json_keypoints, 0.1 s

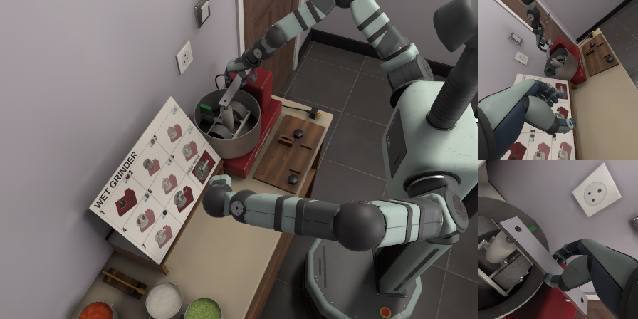R 586 -353 1059, 0 -1 -100, 94 -34 0, 27, tips 12 19 104, 20 58 105, 6 58 105, -8 36 48. L 564 150 1146, 1 0 -100, -17 98 0, 45, tips 12 -11 104, 18 -68 106, 3 -68 105, -10 -69 102. Base. Camera 450 640 2085, 8 -55 -83, -100 -9 -4
{"right": {"points": [586.2, -351.9, 1179.2, 564.1, -345.1, 1059.2, 608.1, -360.9, 1059.3], "thumb": [12.4, 18.8, 104.2], "index": [19.8, 58.2, 105.5], "middle": [5.5, 58.0, 105.2], "ring": [-8.2, 36.1, 47.9]}, "left": {"points": [562.5, 150.7, 1265.8, 558.0, 182.3, 1145.6, 569.2, 118.4, 1145.9], "thumb": [12.4, -10.7, 104.1], "index": [18.0, -68.2, 105.5], "middle": [3.1, -68.2, 105.3], "ring": [-10.2, -69.0, 102.3]}, "base": [0.0, 0.0, 0.000]}

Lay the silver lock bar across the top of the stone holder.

{"right": {"points": [586.6, -352.1, 1174.3, 571.5, -347.8, 1054.3, 601.5, -358.5, 1054.3], "thumb": [14.1, 37.9, 98.9], "index": [18.6, 48.3, 103.1], "middle": [5.1, 47.9, 101.2]}, "left": {"points": [562.5, 150.5, 1265.8, 558.1, 182.3, 1145.7, 569.3, 118.3, 1145.9], "thumb": [12.5, -10.6, 104.1], "index": [18.0, -67.7, 105.5], "middle": [3.8, -68.3, 105.3], "ring": [-10.3, -68.8, 102.2]}, "base": [0.0, -0.2, 0.000]}
